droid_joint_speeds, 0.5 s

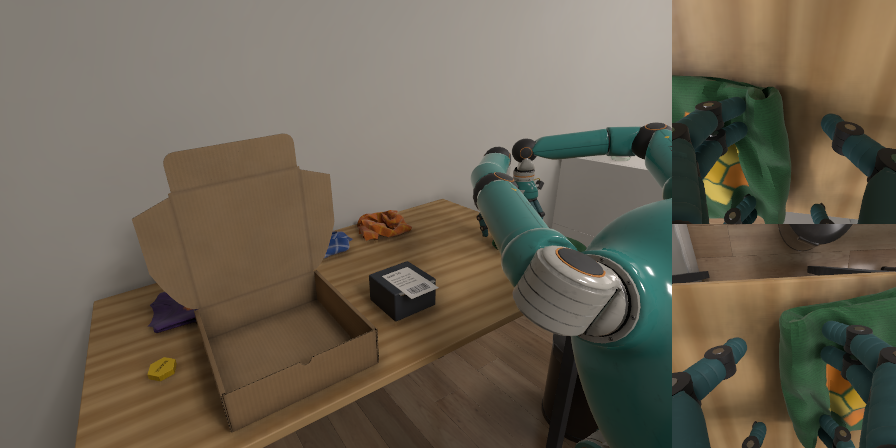R joints 123 81 -90 96 106 -86 -139, 536 -298 834, -7 1 -100, -100 2 7, 62, tips 0 -40 145, 12 39 147, -12 39 147. L joints 136 0 -90 29 -67 91 54, 535 -180 832, -8 0 -100, 100 -4 -8, 62, tips 0 40 145, 12 -39 147, -12 -39 147. Torso joints 324. Base. Camera -165 726 1362, 82 -42 -39, -49 -87 -9

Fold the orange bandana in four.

[0.07, 0.00, -0.08, 0.01, -0.04, 0.09, 0.01, 0.51, 0.000, 0.000, 0.000, 0.000, 0.000, 0.000, 0.000, 0.000, 0.000, 0.01, 0.01, -0.02, 0.02, -0.04, -0.05, 0.01, 0.51, 0.000, 0.000, 0.000, 0.000, 0.000, 0.000, 0.000, 0.000, 0.000, -0.001, 0.000, 0.000, 0.000]
